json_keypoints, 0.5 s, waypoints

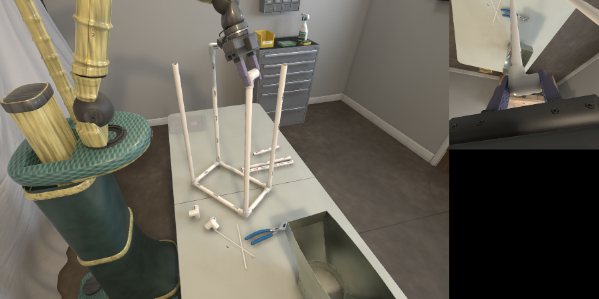R 547 -87 648, 27 -35 -90, 78 62 -1, 46. Camera 319 -742 919, 16 77 -61, 97 -22 -3
{"arm": {"points": [515.3, -45.4, 755.9, 521.4, -107.7, 648.4, 573.1, -66.7, 647.7]}}

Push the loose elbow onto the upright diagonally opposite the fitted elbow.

{"arm": {"points": [519.0, -47.7, 728.9, 528.8, -105.5, 620.5, 572.8, -70.5, 620.4]}}
